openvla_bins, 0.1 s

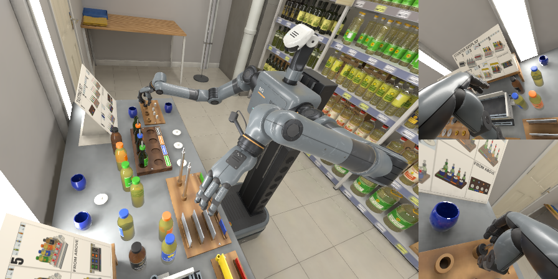R -431 -250 1360, -17 75 64, -90 -38 20, 35, tips 17 21 124, 26 72 125, 6 73 125, -13 40 67. L 21 131 534, -17 75 64, 67 -39 63, 96, tips 17 13 122, 29 -106 123, 6 -107 125, -18 -107 121. Base. Camera 815, 17 -75 -64

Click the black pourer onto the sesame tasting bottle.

128 130 130 128 128 128 93 128 128 128 128 128 128 128 128 128 128 128 128 128 128 128 128 128 128 255 128 128 128 128 128 128 128 128 128 128 128 128 128 128 128
